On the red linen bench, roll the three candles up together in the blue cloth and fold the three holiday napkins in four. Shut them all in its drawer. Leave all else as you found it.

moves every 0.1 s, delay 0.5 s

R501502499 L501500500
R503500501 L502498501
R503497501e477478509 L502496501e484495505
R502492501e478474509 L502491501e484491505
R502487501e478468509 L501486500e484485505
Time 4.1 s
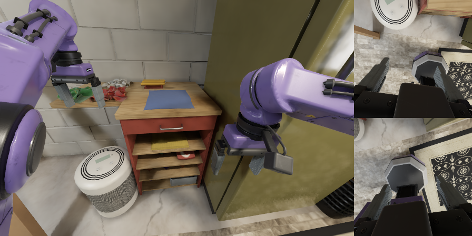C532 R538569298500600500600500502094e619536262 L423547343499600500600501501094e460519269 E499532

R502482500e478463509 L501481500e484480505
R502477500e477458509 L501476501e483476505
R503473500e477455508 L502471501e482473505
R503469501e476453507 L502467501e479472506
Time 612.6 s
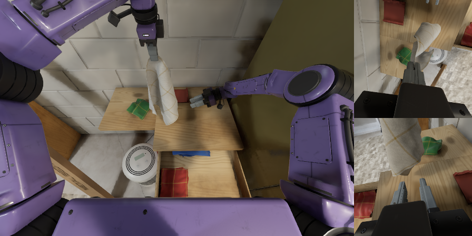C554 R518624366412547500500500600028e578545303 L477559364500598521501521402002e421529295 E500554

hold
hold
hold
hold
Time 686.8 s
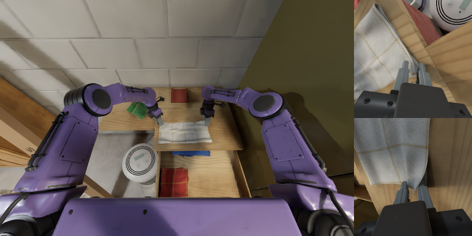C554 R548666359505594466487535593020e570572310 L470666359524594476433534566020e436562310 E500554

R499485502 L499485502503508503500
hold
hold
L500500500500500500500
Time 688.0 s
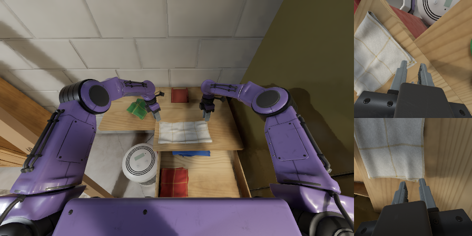C554 R546659363506596473480528594026e571566310 L467659363517596478441527576026e437558309 E500554

R494493500502495503500 L504493494503517500503
R494493500503495503500 L505492494503519500500
R494493500503494503503 L506491493503520500500
R494493500503494503500 L506491492503521500500
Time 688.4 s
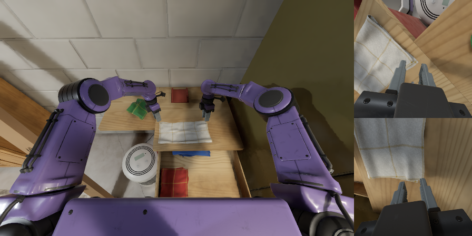C554 R545658363505597475477526594031e572565309 L468657362515597479449526582030e437556309 E500554

R493492500503493503500 L506491491503522500504
R493493500503493503500 L506492491504523500500
R492494500503493503504 L507493491504523500500
R492494500503492503500 L508494491504523500500
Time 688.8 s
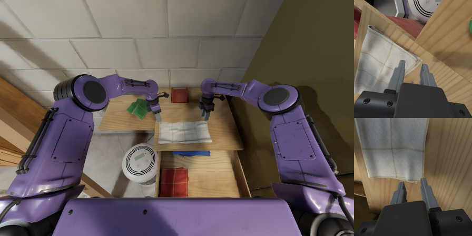C554 R543656363503597478470522593034e574563309 L469655360510597479467523592033e438553308 E500554

R492495500504492503500 L508494491503523500503
R491496500503491503500 L508495491503523500500e499492497
R491498500503491503504 L509497490503523499500
R490499500503490502500 L509498490504522499500
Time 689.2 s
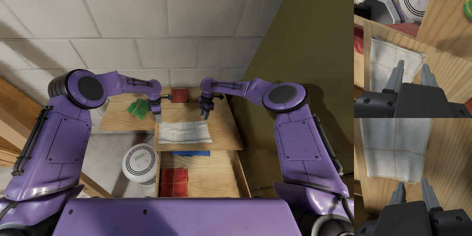C554 R541654363502598481463518591039e575561308 L471652358506598481489519598037e439549307 E500554

R489499500504489502500 L510499490504522499504
R487500499504487502500 L511500489504522499500
R486500499505485502504 L513500487504523499500
R485501498505483501500 L515500486504524498500
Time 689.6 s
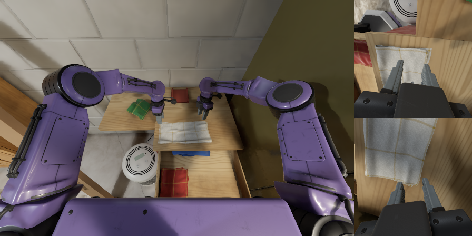C554 R538652364500599485453514587043e576559308 L474651355501599484516515598040e439546306 E500554

R483500498505482501500 L516500486504524498504
R482501498505481501500 L516500486504524498500
R481501498505481501504e498502501 L517499485504524498500e500495497
R482501497505481501500 L518500485504524498500
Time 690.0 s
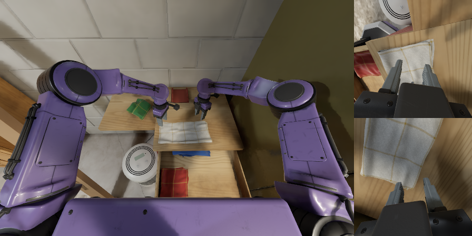C554 R535652363500599489442509581047e576558308 L477651351499599489541510591044e440543305 E500554

R483501497504481501500 L519500485504523498504
R484501497503481501500 L519500486503522498500
R484502497502482501503 L519500486503522499500
R484503496501483501500 L520501486502522499500
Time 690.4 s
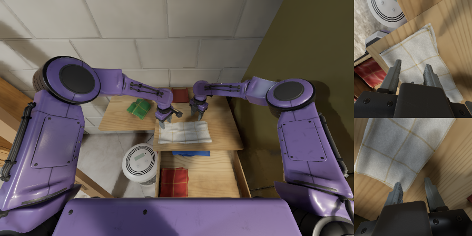C554 R528652363500600496424503565050e575558308 L483651346499600495568505573048e441540303 E500554

R484504496500484501500 L521502486502522500503
R485505495499484500500 L524505485502522500500e510504501
R485506494499484500500 L526508485502523500500e513507502
R485507494498485501500 L527511485502523500500e515509503
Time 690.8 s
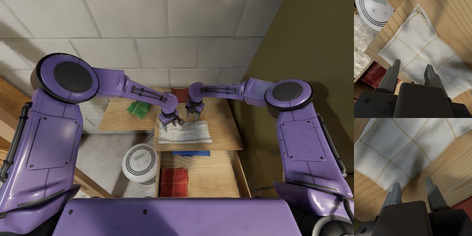C554 R523652362500600499413500549054e574558308 L489650342500600499583501556052e441538302 E500554

R486508494498485501503 L526512486503522500500e517510502
R487509495498486501500 L525514487502519501500
R488510495498487500503 L523514488502517501503
R490510496498489500500 L519513491501513500500
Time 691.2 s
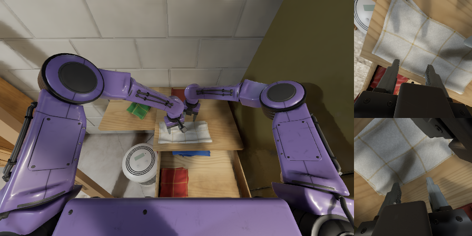C554 R517654360500600499404500529053e571560309 L497652336500600502596499529055e446539302 E500554

R492509497499490500500 L514512493501509500500
R494510498499492501500 L509512497
R496510499500493501500 L505512498501500500500
R497511499500495500500 L504512499500497500500
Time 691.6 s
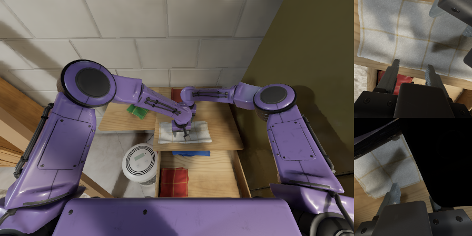C554 R513656359499600497401500514058e569563310 L505656332500600504600500508056e450542303 E500554

R497511500500496500500 L503511500500495500500
R498510500500496500500 L502509500500495500500
R499508500 L501508500500496500500
R499505500
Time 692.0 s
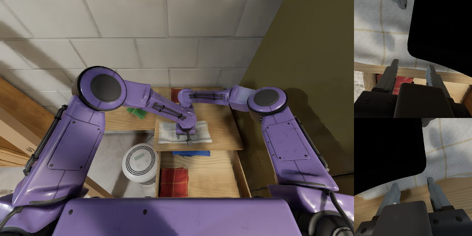C554 R510660358499600495400500503058e566566310 L509660330500600505600500497058e455545303 E500554

R500502500
L500500500
hold
hold
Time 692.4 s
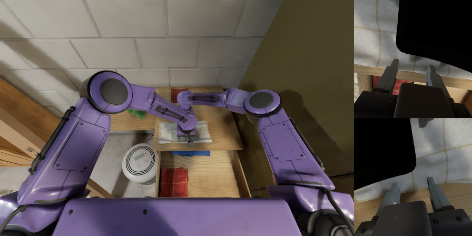C554 R509663358500600495400499497058e565569310 L510664330500600505600500502058e457548303 E500554

R500503499502500500500 L500503500
R500506499503500500500 L500506499
R500509498504500499500 L500509499
R500508498504499499500 L500509498
R500506499
R500503499502500500500 L500503499
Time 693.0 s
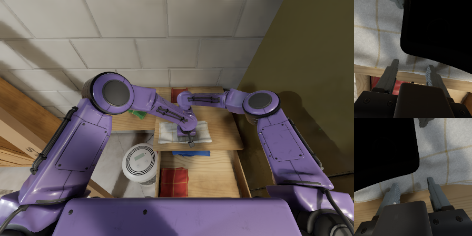C554 R509664358500600495400499497058e564570311 L510665330500600505600500504058e458548303 E500554

R500501500 L500501500501500500500
L500500500
hold
hold
